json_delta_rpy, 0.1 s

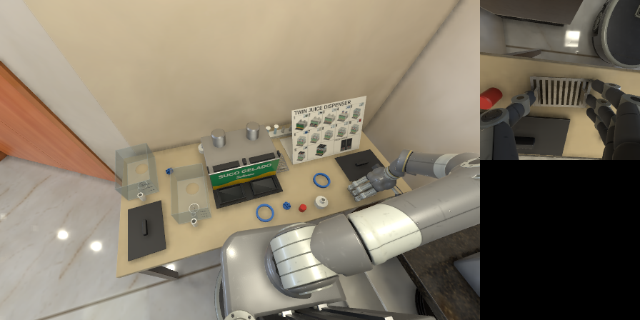R 351 -535 30, 9 4 -100, -19 98 2, 92, tips 0 -57 176, 30 66 178, 0 58 178, -30 66 178. Base. Camera 11 146 920, 56 -8 -82, -15 -99 0

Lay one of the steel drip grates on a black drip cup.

{"arm": {"position": {"x": 0.9, "y": 6.0, "z": 9.0}, "grip": 0.51}}
